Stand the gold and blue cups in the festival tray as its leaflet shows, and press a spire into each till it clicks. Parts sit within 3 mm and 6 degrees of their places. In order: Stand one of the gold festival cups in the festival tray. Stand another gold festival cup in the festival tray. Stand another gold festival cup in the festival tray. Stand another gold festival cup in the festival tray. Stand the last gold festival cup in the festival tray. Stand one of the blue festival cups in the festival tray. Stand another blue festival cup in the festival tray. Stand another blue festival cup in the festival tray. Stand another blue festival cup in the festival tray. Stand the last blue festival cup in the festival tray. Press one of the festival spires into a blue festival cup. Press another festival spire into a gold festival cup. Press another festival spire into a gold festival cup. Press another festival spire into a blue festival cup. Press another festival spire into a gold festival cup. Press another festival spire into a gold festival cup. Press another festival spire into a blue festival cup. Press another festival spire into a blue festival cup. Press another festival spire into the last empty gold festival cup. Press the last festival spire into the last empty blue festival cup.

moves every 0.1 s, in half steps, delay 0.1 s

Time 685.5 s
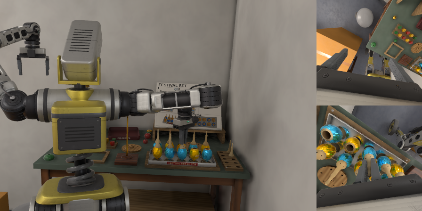C512 R532609555500600501428500431010e547538486 L345534572500600500597500525110e321506510

R500520500
R500510500
R500500500
hold
hold
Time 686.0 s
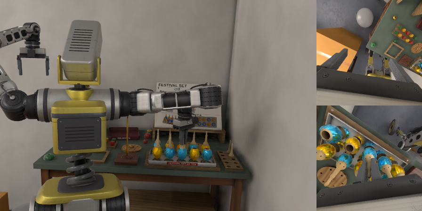C512 R532610556499600501428500431010e547538487 L346534573500600500597500525110e321506510

R500496500500500500516
R500490500
R500470500
R501446498
R511424498
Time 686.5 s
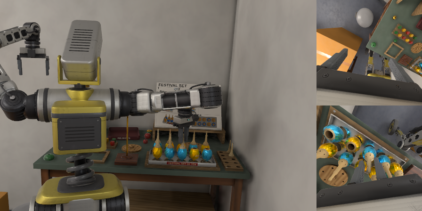C512 R533603555500600501427500431026e546537485 L346534573500600500597500525110e321506510

R527414497e493498485
R558430495e495502484
R585454495
R602476500
R606488508
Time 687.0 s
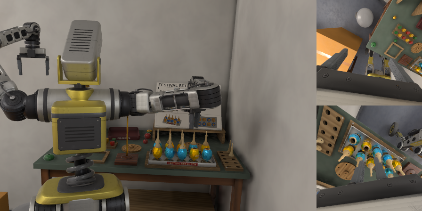C512 R550587555499600501427500431026e545536482 L346534572500600500597500525110e321506510

R605496515
R604502524e518510546
R602506533e520512557
R598510542e521514570
R592520550500500497500
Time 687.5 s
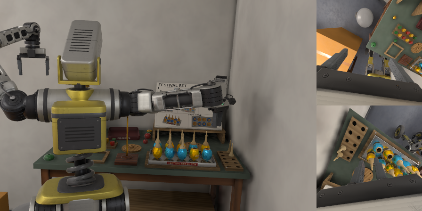C512 R579587562498600501427499431026e550539496 L346534572500600500597500525110e321506510

R586532555
R577550557
R566566556
R552580548
R539592538
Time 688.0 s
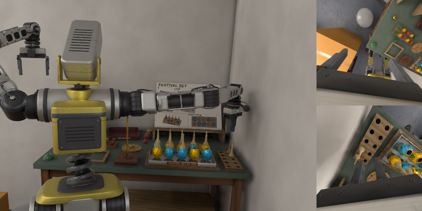C512 R598602576499600500427499431026e552546521 L346534573500600500597500525110e321506510

R525600526500500497500
R514602518
R508586509
R505562504
R502536501
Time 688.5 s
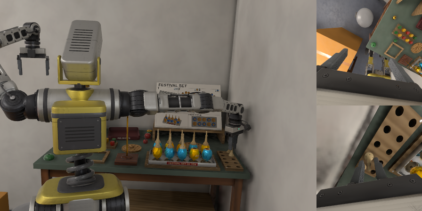C512 R602626580500600500427500431026e549554534 L346534573500600500597500525110e321506510

R499518502500500500474
hold
R500502500
R500502500
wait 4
R497472500
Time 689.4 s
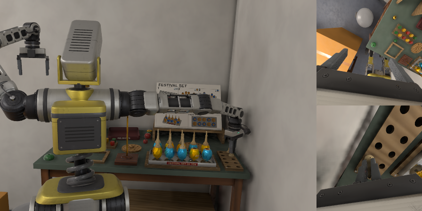C512 R602628580500600500427500431010e549555536 L346534572500600500597500525110e321506510

R496438499
R492414494
R483404490
R471404486
R460410480e508474439
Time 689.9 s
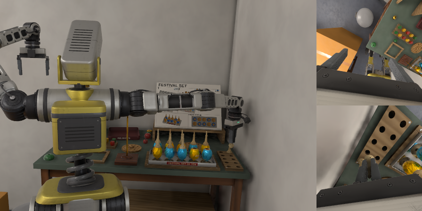C512 R599608579500600500427500431010e552547523 L346534573500600500597500525110e321506510

R445422474e503478428
R430436466e501476424
R420458461e495474419
R410476457e492484422
R406490456
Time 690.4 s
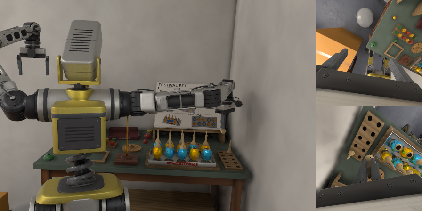C512 R581591570501600500427501431010e551541502 L346534572500600500597500525110e321506510

R406500456
R405508457
R406518459500500503500
R418538462e484502454
R434554469e489510465
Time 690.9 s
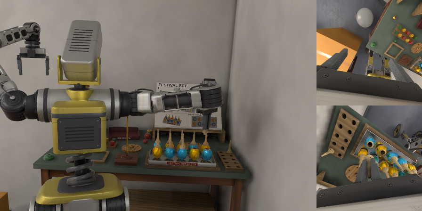C512 R556592558501600501427501431010e547538485 L346534572500600500597500525110e321506510

R459554482
R483546493
R494526498
hold
R500500500
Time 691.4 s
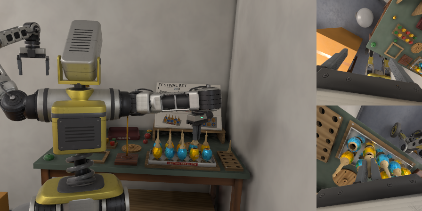C512 R548603555500600501427500431010e546539483 L346534573500600500597500525110e321506510

hold
R500504500
R500516500
R499526502
R499526502
R500520500
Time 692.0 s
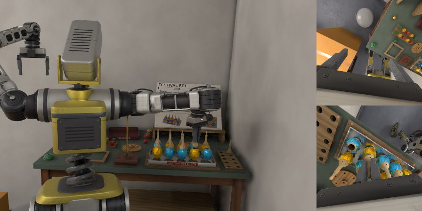C512 R548607555499600500427500431010e546540484 L346534572500600500597500525110e321506510

R501516498
R500516500
R500516500
R500520500
R499512502
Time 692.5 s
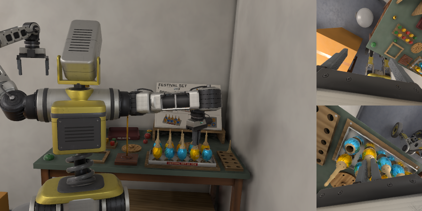C512 R548610555500600501427501431010e547540484 L345534572500600500597500525110e321506510

R500504500
R500502500
hold
hold
R500500500500500500516
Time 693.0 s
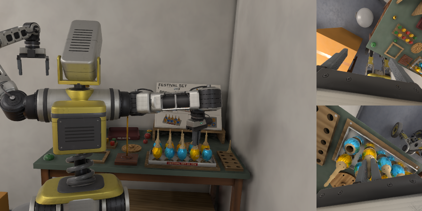C512 R548610555500600501427500431010e546540484 L345534572500600500597500525110e321506510

R499494502
R500474500e498502496
R500446500e496498492
R500416500498494499500e496492495
R508404503497488498500e499486504
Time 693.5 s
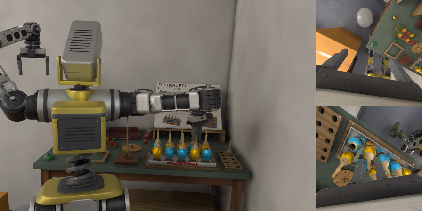C512 R548598555500600500429501430026e546539483 L346534572500600500597500525110e321506510

R535428523496484495500e510492527
R566458546496482495500
R585482557496482495500
R589496561496484495500
R593502563496484495500
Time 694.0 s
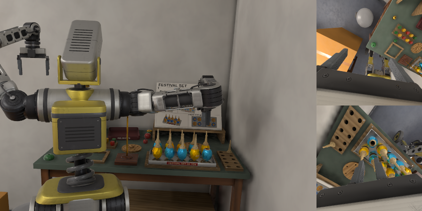C512 R566587566505600498441501420026e550538497 L346534572500600500597500525110e321506510

R594502564498484493500
R594500564498484493500e508526590
R591500562498484493500e504534600
R583500556498486493500
R575500550499486492500
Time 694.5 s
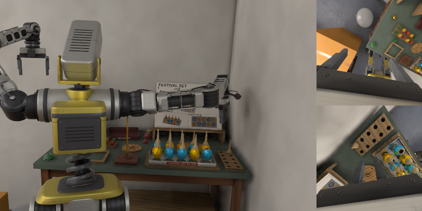C512 R590587583509600496453501412026e551545523 L346534573500600500597500525110e321506510

R565512543499486494500
R554542535496486495500
R542572528496484492500
R524592518497482490500
R511604505498484493500
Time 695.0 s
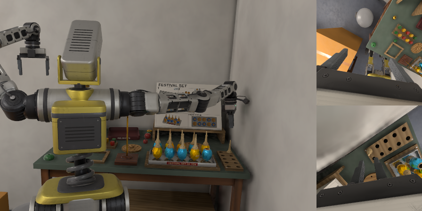C512 R602601592514599495467500406026e546554541 L346534573500600500597500525110e321506510

R504610498498490496500
R503604500500494497500
R502584501
R500560500
R500532500
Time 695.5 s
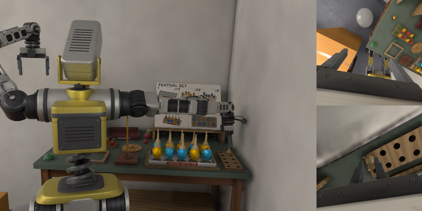C512 R603626592517599495472500404026e546560542 L346534573500600500597500525110e321506510

R500514500500500500474
R500504500
R500502500
hold
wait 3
R497474498
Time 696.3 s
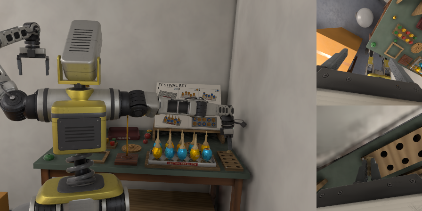C512 R603628591517599495472500404009e545561542 L346534572500600500597500525110e321506510

R492442494
R483420480
R466416468e523416425
R450426453
R438442439
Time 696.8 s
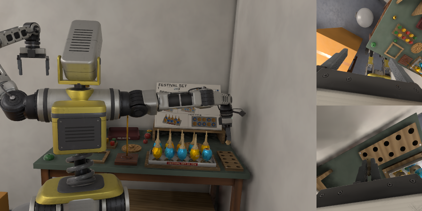C512 R596609585517598495472501404009e551542526 L346534573500600500597500525110e321506510

R431458432
R428470430
R426482428
R424488427e478454422
R428494430e474462427
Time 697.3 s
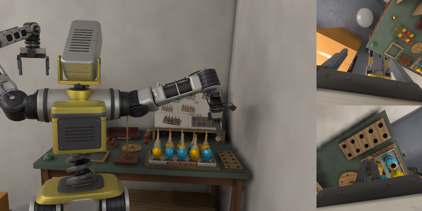C512 R576601565517598495472500404009e546523503 L346534573500600500597500525110e321506510

R433500436e475470437
R450510453
R470516473
R488512489
R497504498
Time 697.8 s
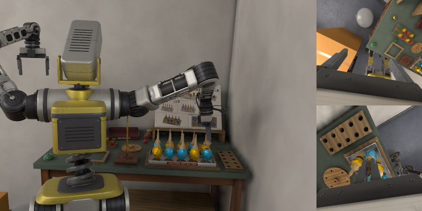C512 R565603554517598495472500404009e542519493 L346534572500600500597500525110e321506510

hold
hold
R502516501500500503500
R502528501501500506500
R500528500502500504500
R500520500
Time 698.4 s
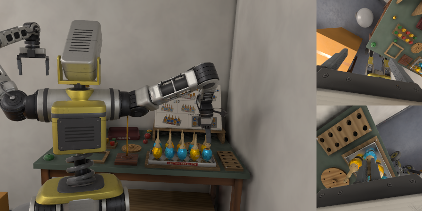C512 R565606554514599495472500404009e543520494 L346534572500600500597500525110e321506510

R500518500
R500524500
R502520501
R500518500
R500512500
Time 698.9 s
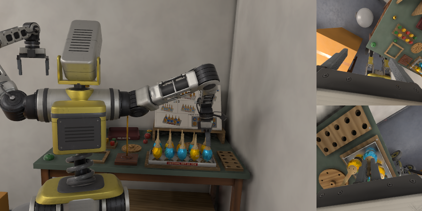C512 R565610554514599496471501404009e544521495 L345534572501600500597499525110e321506510

R500506500
R500504500
hold
hold
R500502500499500502517
R500496500
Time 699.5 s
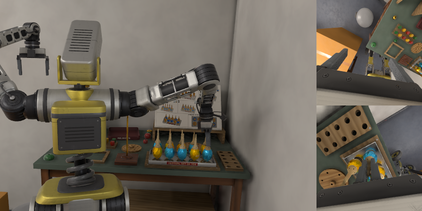C512 R565610555514599496472500404009e544521495 L345534572500600500597500525110e321506510

R500470500
R501440498
R500418497
R501406498500500500508
R502402497e482482477
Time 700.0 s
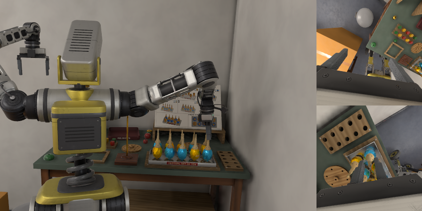C512 R565596554514599496472500404035e540516490 L346534572500600500597500525110e321506510

R502404494500500500518e489498475
R503404490e500520473
R506412482500500500528e508534476
R509454477e505526479
R511496475e499514482
